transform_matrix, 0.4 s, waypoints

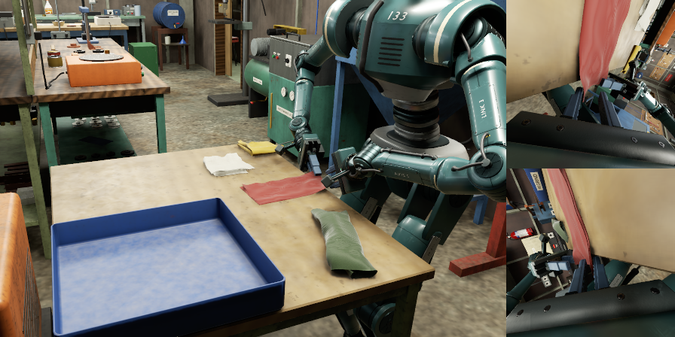R 205 -105 7, 20 89 -40, -10 -39 -92, 12. L 206 -20 29, -9 -83 -56, 3 -56 83, 30. Base. Camera 873 958 518, -37 -85 -37, -92 40 2
right matrix: 0.974 -0.096 0.204 0.205 -0.225 -0.388 0.894 -0.105 -0.007 -0.917 -0.400 0.007; gripper: 0.012
left matrix: 0.996 0.030 -0.089 0.206 -0.057 -0.560 -0.827 -0.020 -0.075 0.828 -0.555 0.029; gripper: 0.030
base: 0.000 0.000 0.000

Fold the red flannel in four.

right matrix: 0.974 -0.102 0.200 0.205 -0.225 -0.393 0.892 -0.105 -0.012 -0.914 -0.406 0.008; gripper: 0.005
left matrix: 0.995 0.030 -0.091 0.205 -0.058 -0.561 -0.826 -0.019 -0.076 0.827 -0.557 0.030; gripper: 0.024
